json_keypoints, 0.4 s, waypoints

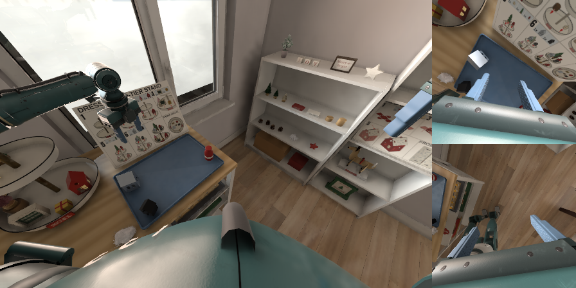R 328 -332 424, 0 0 -100, 0 -100 0, 110. L 477 365 220, 3 9 -100, 95 -32 0, 62. Base. Head 6 46. Camera 109 8 579, 69 7 -72, 11 -99 0
{"right": {"points": [327.7, -332.1, 543.7, 327.8, -267.1, 423.7, 327.8, -397.1, 423.7]}, "left": {"points": [473.4, 354.5, 339.2, 516.4, 351.6, 219.9, 438.5, 378.3, 219.6]}, "base": [0.0, 0.0, 0.000], "head": [0.105, 0.800]}

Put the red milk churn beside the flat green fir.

{"right": {"points": [327.8, -332.2, 543.7, 327.8, -267.1, 423.7, 327.8, -397.1, 423.7]}, "left": {"points": [517.3, 226.5, 287.6, 557.4, 210.3, 168.3, 485.9, 251.2, 167.2]}, "head": [0.105, 0.797]}
